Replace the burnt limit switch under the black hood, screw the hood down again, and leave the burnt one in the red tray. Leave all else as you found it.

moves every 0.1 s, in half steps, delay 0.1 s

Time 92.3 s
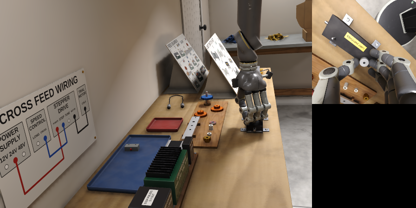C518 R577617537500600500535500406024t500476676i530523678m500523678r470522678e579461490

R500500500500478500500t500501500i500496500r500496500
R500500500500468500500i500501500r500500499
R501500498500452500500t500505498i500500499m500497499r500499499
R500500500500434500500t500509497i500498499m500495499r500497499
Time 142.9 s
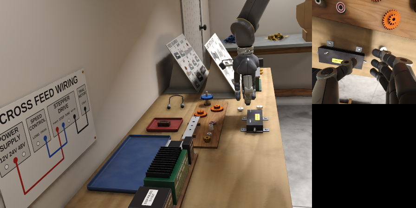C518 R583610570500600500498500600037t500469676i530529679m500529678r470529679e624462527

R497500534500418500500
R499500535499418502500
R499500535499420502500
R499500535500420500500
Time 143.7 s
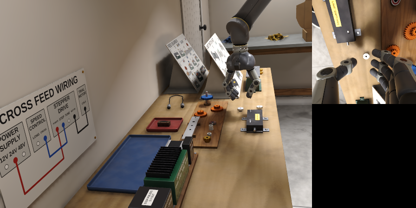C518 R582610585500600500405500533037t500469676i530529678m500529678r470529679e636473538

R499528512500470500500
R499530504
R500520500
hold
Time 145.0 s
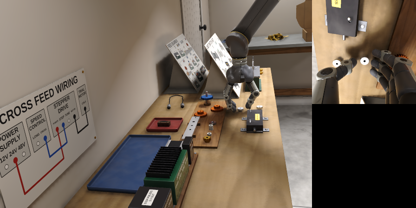C518 R581625587500600500402500519037t500469676i530529678m500529678r470529679e633484544

R501504498
hold
hold
Rt500508500i500491500m500492500r500491500
Rt500502500i500498500m500499500r500498500
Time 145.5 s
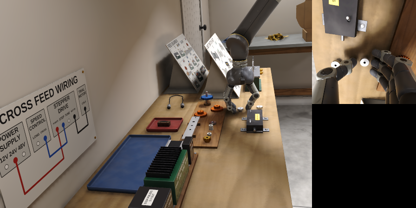C518 R581626587500600500402500519036t500469676i530529678m500529678r470529678e633484544

Rt500507498i500496499m500497499r500495499
Rt500511497i500494498m500495499r500494498
Rt500512496i500493498m500493498r500493498
Rm500495499
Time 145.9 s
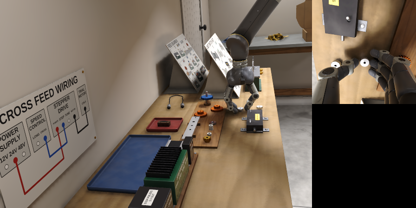C518 R581626587500600500402500519022t500478674i530522677m500523677r470522677e633484544

Ri500497499m500494498r500496499
Rt500506499i500498500m500493499
Rt500505499
R500492500
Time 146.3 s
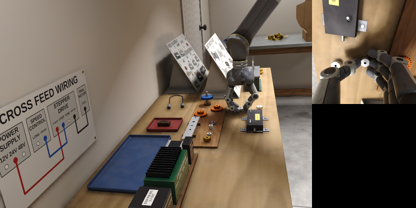C518 R582626587500600500402500519021t500480674i530517676m500524677r470517676e633484544

R500476500t500506498i500498500m500491498r500498500
R500454500
R501434498e516460480
R498434491500488500500m500490497e520460479
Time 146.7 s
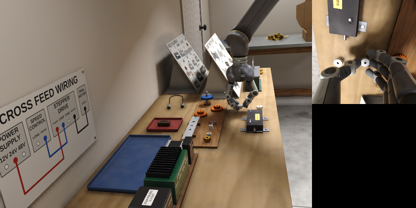C518 R582619587500600500402500519021t500480674i530516676m500524678r470516676e635478541

R498450479500466500500r500499500e518468480
R497470466498444499500e516478486
R494486455498424499500e517486490
R495496451500416500500e516490494
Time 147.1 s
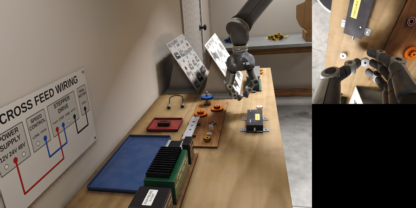C518 R581609581500600500401500487020t500480674i530515676m500524678r470515676e639472538

R494500446500414500500t500506499i500499500e516492496
R494500446500412500500e516494496
R494500446500412500500e512494495
R496500447500414500500e512494495
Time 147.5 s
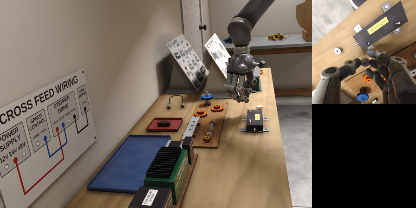C518 R580609569500600500431500428020t500480675i530515676m500524678r470515676e643470536

R495500445498414499500t500507498i500499500m500489497r500499500e509496496
R494500446498414499500e507498498
R494500446500414500500e507496498
R494500446500414500500e507496498
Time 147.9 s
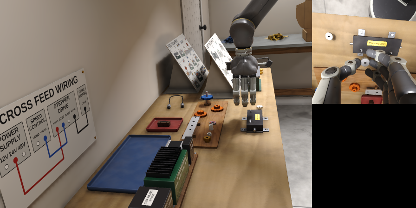C518 R579609557500600500490500400020t500481675i530514676m500524678r470514676e645469536

R494500446500414500500e503498497
R494500446500414500500t500507498i500499500m500487497r500499500e502498499
R494500446500414500500e501496498
R495502451498418499500e498498499
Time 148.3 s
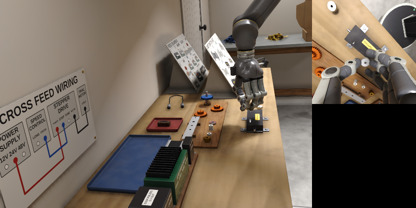C518 R578609545500600500554500416020t500481675i530513676m500524679r470513676e645468535

R495506457498430499500e496502501
R498514470500452500500t500509497i500499500m500487496r500499500e492508506
R500526485500478500500e490516512
R499524496
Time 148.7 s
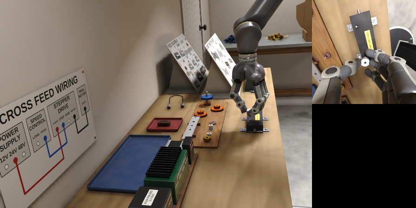C518 R577611537500600500586500449020t500481675i530513676m500524679r470513676e643469536

R500512500
R499502502
hold
hold
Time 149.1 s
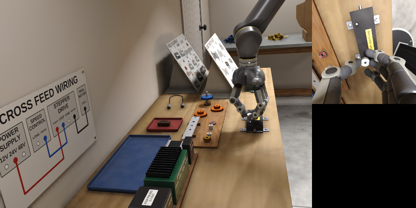C518 R577614537500600500586500449020t500481675i530512676m500524679r470512676e642471537

R500504500
R499508498
R498510499t500507498
R500510500
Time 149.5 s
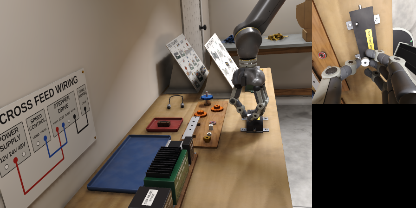C518 R577615537500600500586500449020t500481675i530512676m500524679r470512676e642472538

R500510500
R500510500
Ri500501500
Rt500507498m500489497r500501501
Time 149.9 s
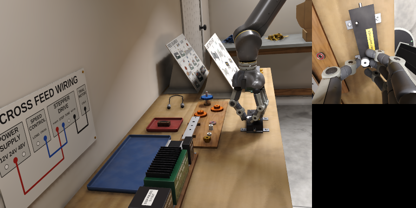C518 R577617537500600500586500449020t500480676i530513676m500524679r470513676e641473538

Rt500506498
hold
R500504500500502500500
R502504501500514500500
R502502499500534500500
R502504499500564500500e464472480
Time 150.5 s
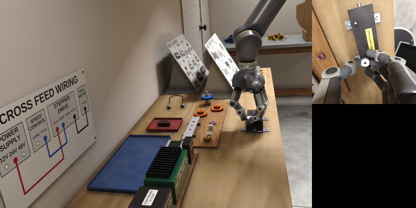C518 R577617537500600500582500442020t500480676i530513676m500524679r470513677e640472538

R502504499500590500500t500506498e433450458
R502502499500600500500
R502500499500604500500t500508497m500489496
R502502499500604500500
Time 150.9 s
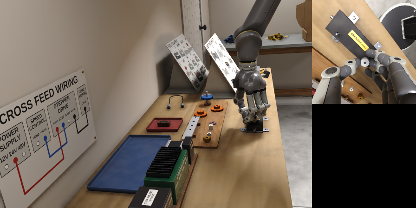C518 R577617537500600500528500404020t500479676i530513676m500523679r470513677e630465531

R501502496500602500500t500509497i500499500m500488496r500499499
R501500496500602500500t500510497
R501500498500606500500
R499502498498608499500t500511496r500499500
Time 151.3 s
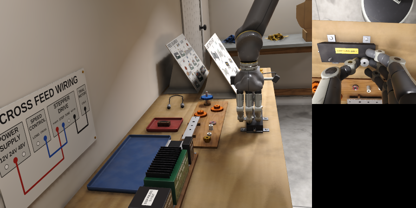C518 R578617537500600500451500413020t500479676i530512676m500522678r470512676e624461527

R499502498498606499500
R499500498500606500500
R499500498500606500500
R496500499500606500500t500509497m500489497r500501500
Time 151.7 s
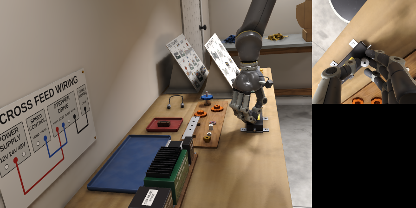C518 R578617537500600500403500476020t500479676i530512676m500523678r470512676e617459522

R496500499500606500500
R496500499500606500500
R496500501500606500500i500501500
R498500501500606500500
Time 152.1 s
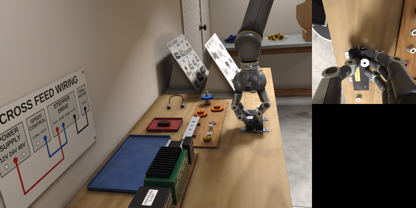C518 R578617537500600500416500555020t500479676i530512676m500523678r470512676e610457516

R497500503502606501500
R497500503502606501500
R497500503500606500500
R497500503500606500500t500510497i500499500r500499500
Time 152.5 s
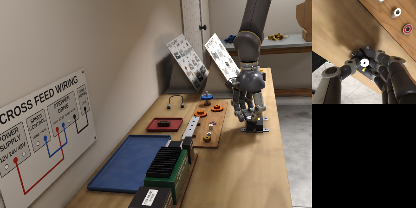C518 R578617536500600500483500598020t500479676i530513676m500523679r470513676e604456511

R499500504500606500500
R499500504502608501500
R499502504502608501500t500509497r500501500e474502480
R501500504500606500500t500508497i500501500m500491497
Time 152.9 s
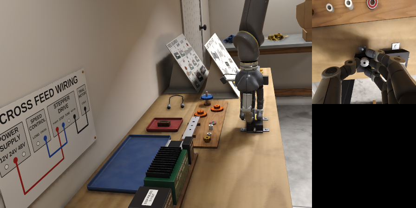C518 R577617536500600500560500580020t500479676i530512676m500522679r470512676e598456506

R501500504500606500500t500507498i500502501r500502501
R501502502500606500500t500506498
R501500502500606500500t500508497
R501500502501608498500
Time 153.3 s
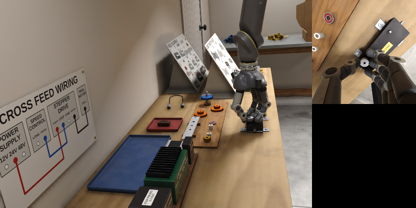C518 R577617537500600500599500511020t500479676i530514677m500522678r470514677e592457501

R502502501501606498500
R502502501500606500500t500507498e468510472
R504500501500606500500
R504500501500606500500t500508498
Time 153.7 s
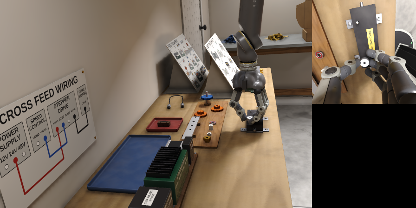C518 R577617537500600500576500435020t500479676i530514677m500522678r470514677e584459494

R502500499501606498500
R502500499501574498500e473512476
R501502498500530500500t500506498m500492498
Rt500505498i500501500m500493498r500501500
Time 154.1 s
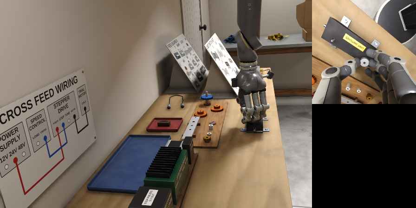C518 R577617537500600500522500402020t500479676i530514677m500522678r470514677e578462489

Rt500504498i500502500r500502500
R501500498m500494498
R502500499500496500500t500502499i500500501m500497499r500500501
R502500499500494500500t500501500i500499500m500501500r500499500
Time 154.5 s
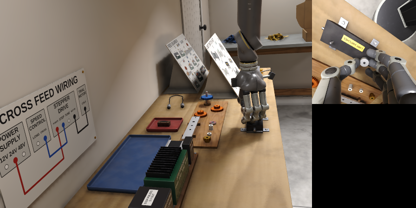C518 R577617537500600500521500402021t500478676i530515677m500522679r470515677e579461489

R500500500500488500500t500499500i500501500m500502500r500501500
R500500500500480500500t500498500i500503499m500503500r500503499
R500500500500456500500t500496500i500504500m500504500r500504500
R500500500500428500500t500493500i500509501m500506500r500509501
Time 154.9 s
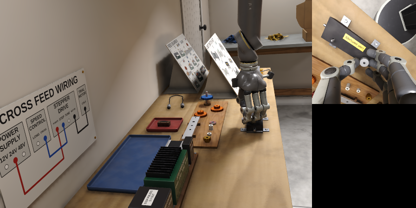C518 R578617537500600500535500406026t500476676i530517677m500525679r470517677e581461491

R500500500500408500500i500508501m500502500r500509501
R500500500500398500500t500497500i500507501
R500500500500394500500m500498499
R500498500500392500500t500501499
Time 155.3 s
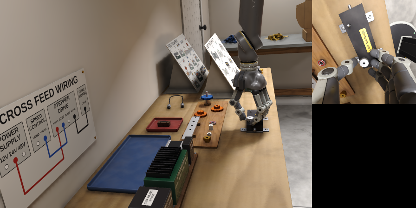C518 R578617537500600500588500452034t500470676i530525678m500528679r470525678e587458497

R500498500500392500500
R500500500500392500500
R500500500500394500500
R500500500498394499500e537496531
